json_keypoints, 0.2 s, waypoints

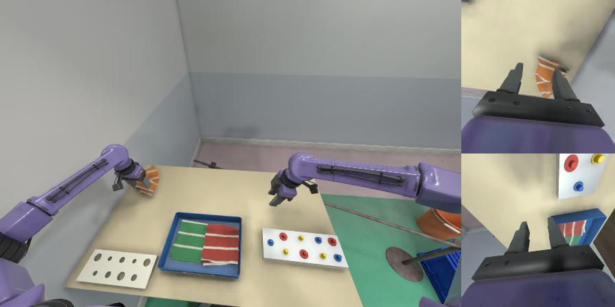R 460 -149 978, 1 25 -97, -100 3 0, 39. L 523 443 935, 8 -1 -100, 5 100 0, 59. Base. Head 3 44. Camera 132 4 1536, 72 4 -69, 5 -100 0
{"right": {"points": [458.7, -179.2, 1094.2, 489.6, -149.9, 978.3, 430.8, -147.8, 978.0]}, "left": {"points": [513.7, 443.9, 1054.2, 524.8, 482.5, 934.4, 521.2, 403.3, 934.8]}, "base": [0.0, 0.0, 0.000], "head": [0.053, 0.769]}

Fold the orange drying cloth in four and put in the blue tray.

{"right": {"points": [459.1, -179.0, 1094.1, 489.9, -149.6, 978.1, 431.1, -147.6, 977.9]}, "left": {"points": [541.4, 457.7, 1040.7, 551.5, 495.1, 920.8, 545.5, 418.6, 921.0]}, "base": [0.0, 0.0, -0.001]}
